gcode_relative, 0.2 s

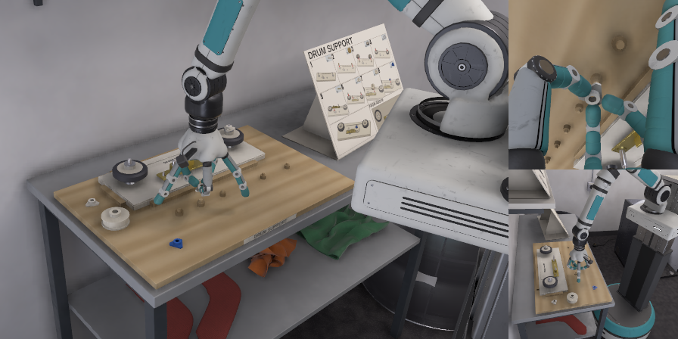R 544 -75 64, 0 0 -100, 64 -77 0, 19, tips 0 -17 132, 99 -32 141, 11 14 132, -11 14 132, -91 -30 144. Base. Camera 43 900 748, 32 -81 -50, -91 -40 7

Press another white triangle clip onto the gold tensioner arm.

G91 G1 X32.3 Y-20.0 Z6.3 A0.0 B0.0 C7.8 S4.3
